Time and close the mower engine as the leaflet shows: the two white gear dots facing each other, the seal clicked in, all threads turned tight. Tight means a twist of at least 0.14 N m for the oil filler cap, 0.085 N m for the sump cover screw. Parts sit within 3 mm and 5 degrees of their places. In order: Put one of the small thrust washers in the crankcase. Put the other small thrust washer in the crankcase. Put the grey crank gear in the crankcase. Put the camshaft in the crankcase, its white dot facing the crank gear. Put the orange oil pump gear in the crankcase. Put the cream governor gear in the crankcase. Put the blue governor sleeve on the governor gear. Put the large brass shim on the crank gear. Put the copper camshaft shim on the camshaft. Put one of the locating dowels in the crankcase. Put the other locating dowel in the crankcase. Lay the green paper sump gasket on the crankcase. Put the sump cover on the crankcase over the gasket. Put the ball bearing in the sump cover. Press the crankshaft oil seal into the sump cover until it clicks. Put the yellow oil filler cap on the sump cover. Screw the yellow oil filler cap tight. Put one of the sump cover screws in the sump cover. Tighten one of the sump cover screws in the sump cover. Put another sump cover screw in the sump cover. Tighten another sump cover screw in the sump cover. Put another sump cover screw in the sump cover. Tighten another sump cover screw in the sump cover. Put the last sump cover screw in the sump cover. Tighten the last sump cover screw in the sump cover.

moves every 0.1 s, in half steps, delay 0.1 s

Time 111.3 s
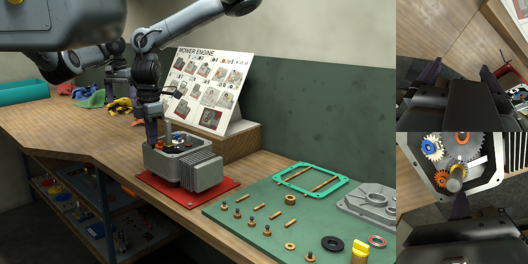C520 R464596488500600500551500414000e527492472 L426584568500600500594500465094e402534494

R504528495
R503530493
hold
hold
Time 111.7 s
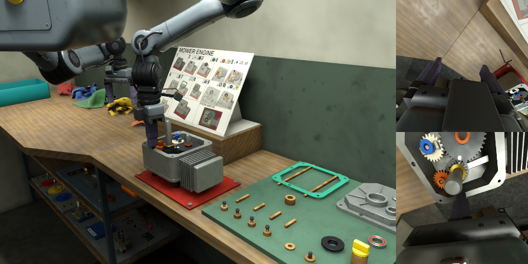C520 R464597488499600500552501414000e527493472 L426584568500600500594500465094e402534494

R502506496496500498500
R503484498
R507466496
R514458488500500500520
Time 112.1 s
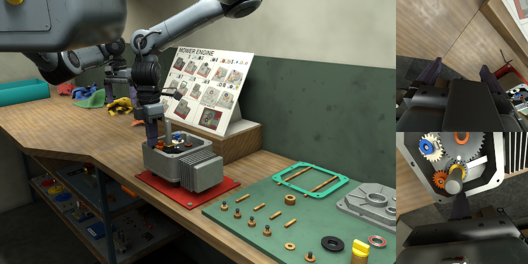C520 R464595488500600499552499414000e528491472 L426584568500600500594500465094e402535494

R534474465
R556494440e560484467
R573510422
R579516416
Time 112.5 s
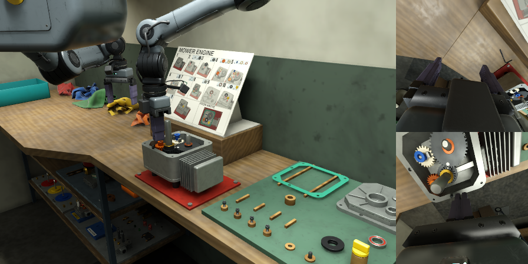C520 R474590479500600499552499414018e540488465 L426584568500600500594500465094e402534494

R582520411
R582520411
R581520412e575500411
R581520412e572502396
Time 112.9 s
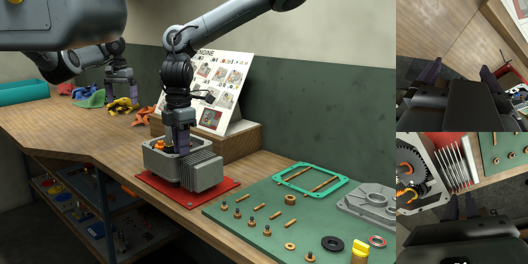C520 R492594459500600499552499414020e558489447 L426584568500600500594500465094e402534494

R581520412e574514366
R582520411e568520336
R584520413e553504327
R585520412e533490324
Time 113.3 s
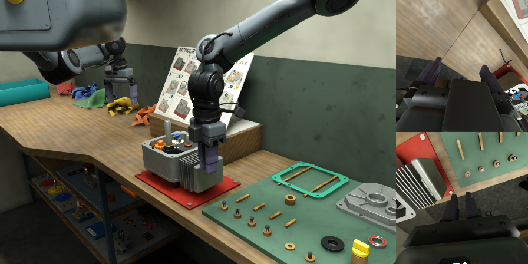C520 R510599440500600499552499414020e572491414 L426584568500600500594500465094e402534494

R584520413502500499500
R582520411
R582518411
R584518413
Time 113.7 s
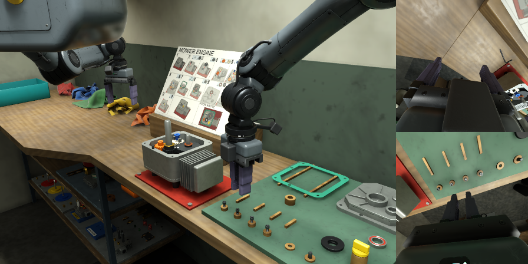C520 R528603420500600499551499414020e572484379 L426584568500600500594500465094e402534494

R584520413
R582520414
R577524417
R568532425e493480478
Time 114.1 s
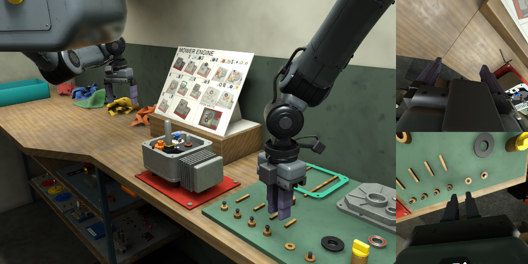C520 R546607401500600499551499414020e567476361 L426584568500600500594500465094e402534494

R545542453e506502513
R520546479e515520533
R505530497
R499510498
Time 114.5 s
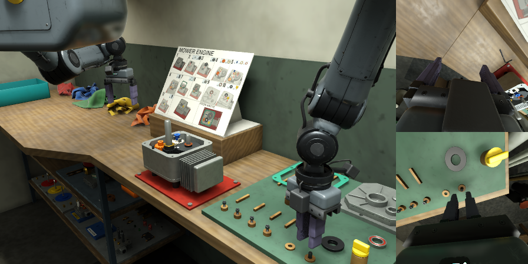C520 R554616392500600499552499414020e568477365 L426584568500600500594500465094e402534494

hold
R500500500
hold
hold
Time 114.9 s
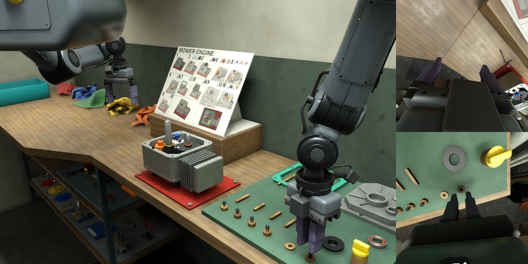C520 R554617392500600499552499414020e569477365 L426584568500600500594500465094e402534494

R500518500
R498534501
R498532501
R500520500
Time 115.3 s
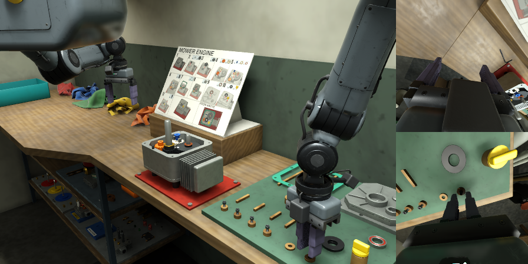C520 R554621392500600499552499414020e570481369 L426584568500600500594500465094e402534494

R501510497
hold
hold
R501500502500500500480
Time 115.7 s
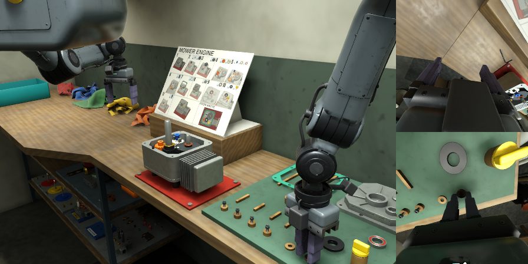C520 R554623392500600499552499414020e570482370 L426584568500600500594500465094e402534494

hold
hold
hold
hold
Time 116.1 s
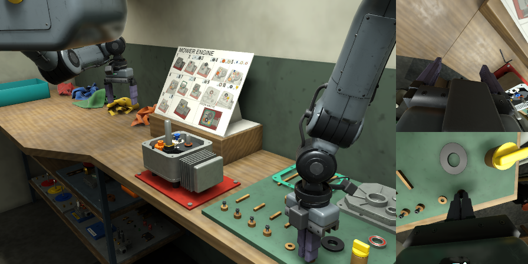C520 R554623392500600499552499414007e570482371 L426584568500600500594500465094e402534494

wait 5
R501498497
hold
hold
hold
R498482501501500502500
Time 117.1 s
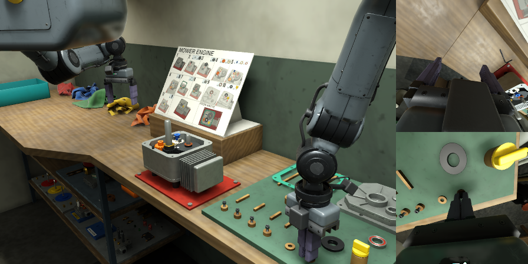C520 R554623392500600499552499414007e570482370 L426584568500600500594500465094e402534494

R494462506
R482458527
R466464554
R447464579
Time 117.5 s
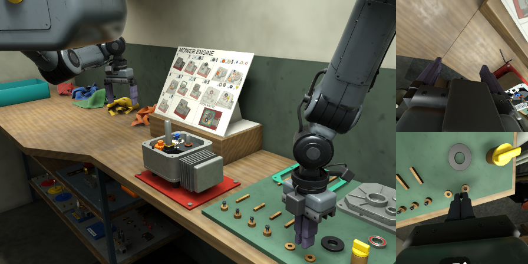C520 R550615398500600500551500414007e569478366 L426584568500600500594500465094e402534494

R437462593
R433462598
R433462601
R431460599
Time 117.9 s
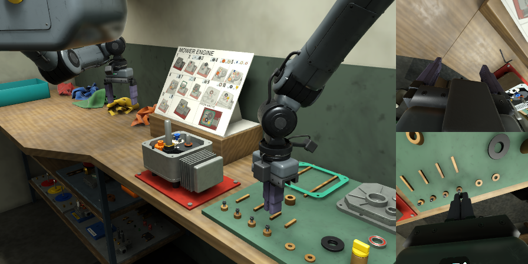C520 R536606419500600500552500414007e572484377 L426584568500600500594500465094e402534494

R433460598500500500500
R433462598
R433462598
R433462601
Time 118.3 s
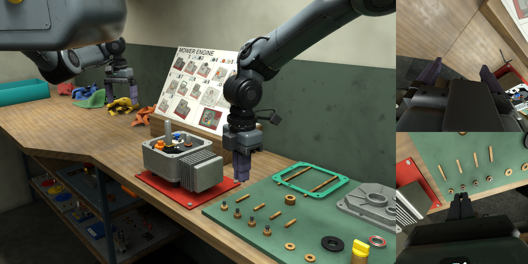C520 R521598441500600500552501414007e573493400 L426584568500600500594500465094e402534494

R433462598
R433462598e468510635
R432460599e460480642
R433460598e450448644
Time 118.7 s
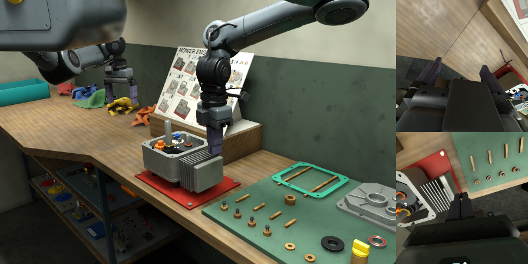C520 R506589463500600500552500414007e566494430 L426584568500600500594500465094e402534494

R433460598e443440630
R433460598e433448612
R433462598e431458594
R432462599e424454585
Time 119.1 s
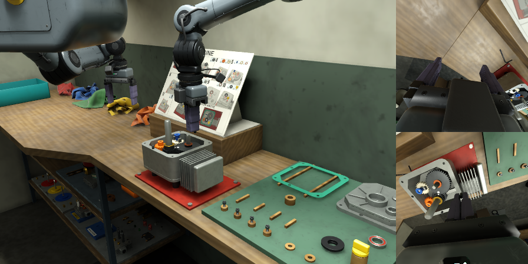C520 R491580484500600500551500414007e552483455 L426584568500600500594500465094e402535494

R433460598e420454575 Le496498501
R433462601e419464566
R437470593
R445494580
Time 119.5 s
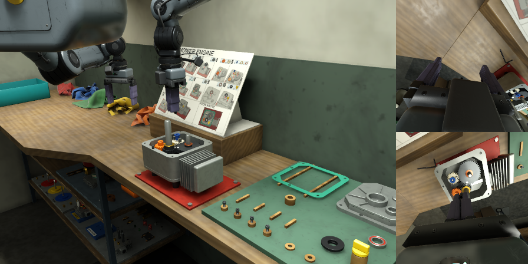C520 R477572506500600500551500414007e534475470 L426584568500600500594500465094e402534494

R456530563
R475572534
R492596513
R499590503
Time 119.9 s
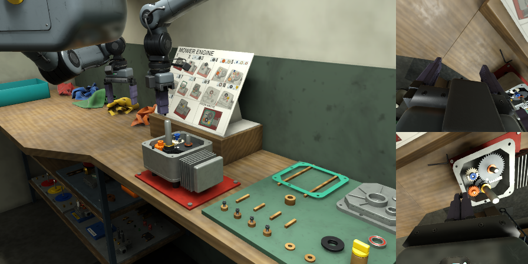C520 R471585515500600500551500414007e523484475 L426584568500600500594500465094e402534494

R502566499
R502534499
R502512499
hold
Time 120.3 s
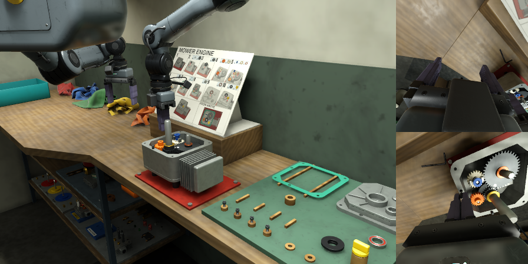C520 R471594515500600500552500414007e521489475 L426584568500600500594500465094e402534494

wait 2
R501506502
R503512501
R502514499
R500512500
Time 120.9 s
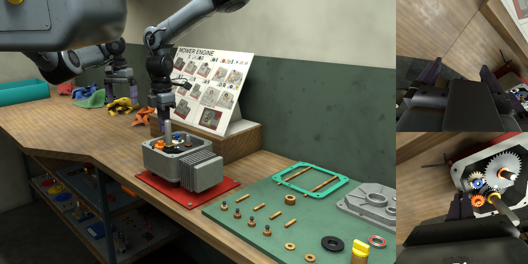C520 R471596515500600500551500414007e521490475 L426584568500600500594500465094e402534494

R501510502
R501510502
hold
hold
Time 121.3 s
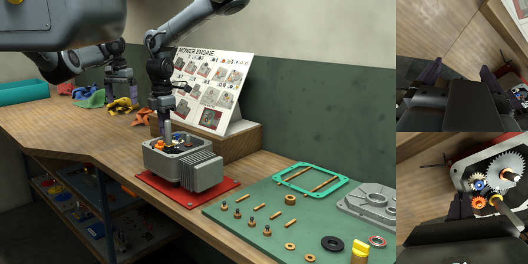C520 R471598515500600500552500414007e520491475 L426584568500600500594500465094e402534494

hold
R500500500
hold
hold
hold
R500500500500500500510
R500500500500500500506
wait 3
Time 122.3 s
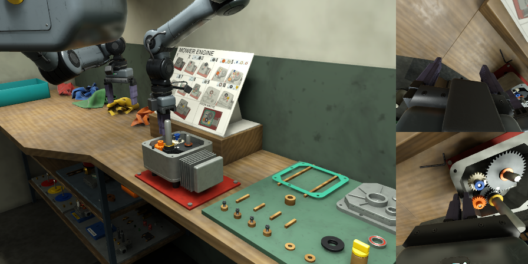C520 R471598515500600500552500414013e520491475 L426584568500600500594500465094e402534494

hold
R500498500
R502490499
R503486501
R508490504499500498500
R511496505
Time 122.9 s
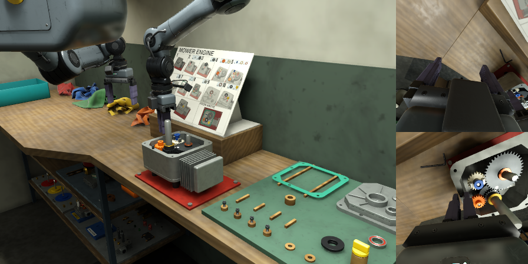C520 R471596516500600500552500414013e521490475 L426584568500600500594500465094e402534494

hold
hold
R498500501500500500487
hold
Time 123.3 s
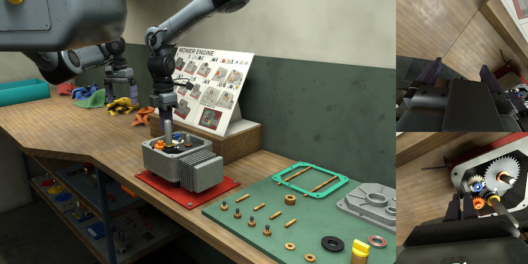C520 R473595516500600500552499414013e521490475 L426584568500600500594500465094e402534494

hold
hold
hold
R501504497
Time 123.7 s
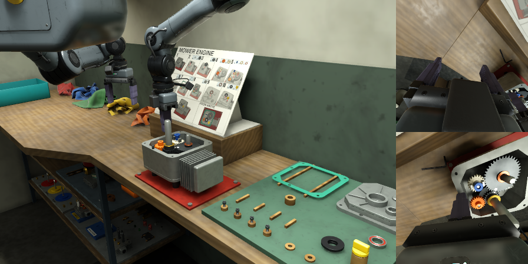C520 R472595516501600500552499414000e521490475 L426584568500600500594500465094e402534494

R499510496
R501516494
R501522494
R502524492
R502526489
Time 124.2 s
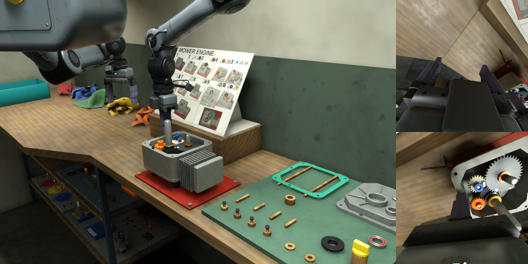C520 R472597516500600500552500414000e521491475 L426584568500600500594500465094e402534494

R502528489
hold
hold
R501508494497500499500
R502488496
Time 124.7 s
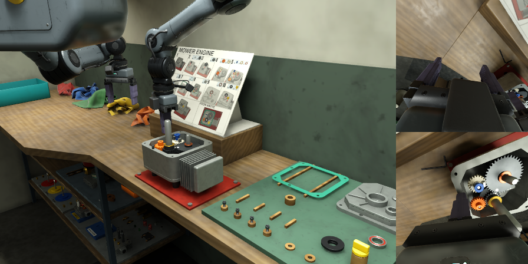C520 R472597516500600500552500414000e521491475 L426584568500600500594500465094e402534494

R514476496
R530472494498498501526
R559486487498496501500
R586498478500496500500
